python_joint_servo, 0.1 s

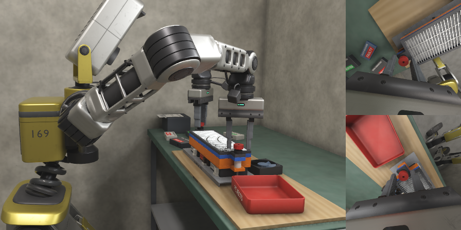R joints 135 43 -125 99 -59 85 155, 438 -226 986, 0 0 -100, -93 37 0, 38. L joints 106 28 -85 95 106 -101 -152, 431 90 985, 0 0 -100, -66 -75 0, 38. Torso joints 301. Base. Camera 89 -1013 1195, 21 96 -16, 98 -21 1
right.servo_j([2.364, 0.751, -2.190, 1.719, -1.026, 1.480, 2.711])
right.gripper.move(0.038)
left.servo_j([1.853, 0.492, -1.482, 1.650, 1.842, -1.769, -2.661])
left.gripper.move(0.038)
torso.move(0.301)
base.move(0.000, 0.000, 0.000)

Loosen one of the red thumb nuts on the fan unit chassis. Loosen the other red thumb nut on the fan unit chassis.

right.servo_j([2.362, 0.752, -2.188, 1.719, -1.027, 1.481, 2.703])
right.gripper.move(0.000)
left.servo_j([1.854, 0.491, -1.483, 1.649, 1.843, -1.768, -2.653])
left.gripper.move(0.000)
